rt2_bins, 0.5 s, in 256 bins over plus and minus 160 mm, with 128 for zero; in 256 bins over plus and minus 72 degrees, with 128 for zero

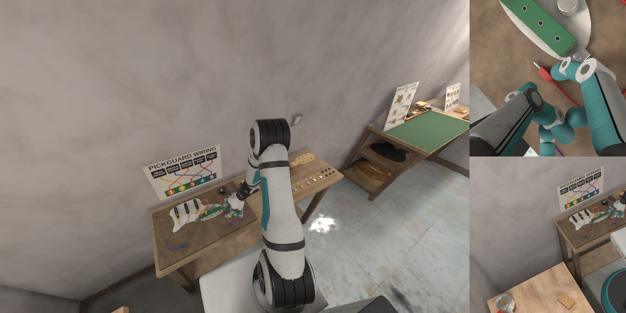R 471 19 893, 10 52 -85, -16 -83 -53, 38, tips 0 28 101, 19 -6 147, 16 21 108, -16 22 108, -19 -7 147. Base. Camera 20 154 1742, 69 -28 -67, -38 -93 0

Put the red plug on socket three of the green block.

0 126 132 111 128 128 124 194 128 128 128 128 128 128 128 128 128 128 128 128 128 128 128 128 128 128
